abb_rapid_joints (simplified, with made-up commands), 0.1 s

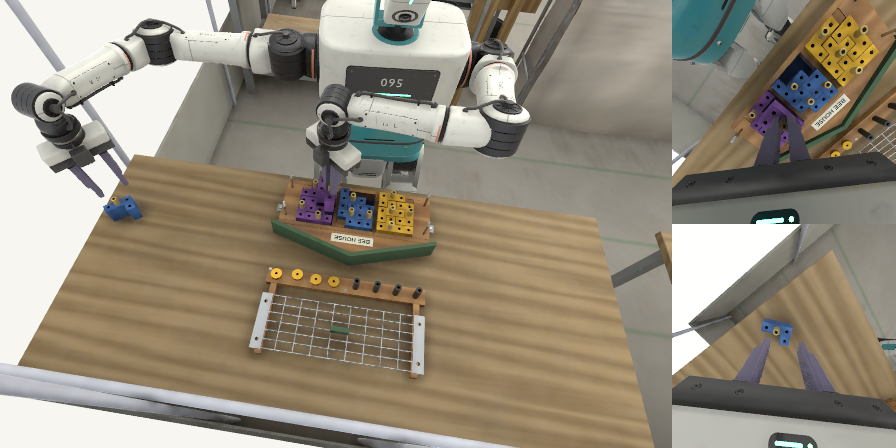R joints 85 95 -75 75 -91 100 -60, 314 -669 129, 0 2 -100, -63 77 1, 50. L joints 106 -9 -90 95 105 -86 -122, 290 -122 141, 0 0 -100, 71 70 0, 13. Torso joints 327. Base. Camera 826 -118 878, -50 1 -87, -4 100 4
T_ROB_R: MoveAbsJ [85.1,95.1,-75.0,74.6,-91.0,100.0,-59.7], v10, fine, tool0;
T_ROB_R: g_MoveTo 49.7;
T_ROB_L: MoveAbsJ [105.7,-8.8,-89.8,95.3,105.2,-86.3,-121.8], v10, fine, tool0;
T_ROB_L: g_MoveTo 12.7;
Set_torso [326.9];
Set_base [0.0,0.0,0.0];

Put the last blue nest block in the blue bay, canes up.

T_ROB_R: MoveAbsJ [82.6,93.5,-77.1,70.3,-91.3,95.4,-58.5], v200, fine, tool0;
T_ROB_L: MoveAbsJ [104.7,-8.9,-90.8,95.7,104.1,-85.5,-121.7], v80, fine, tool0;
T_ROB_L: g_MoveTo 0.0;
Set_base [-0.1,0.0,0.0];
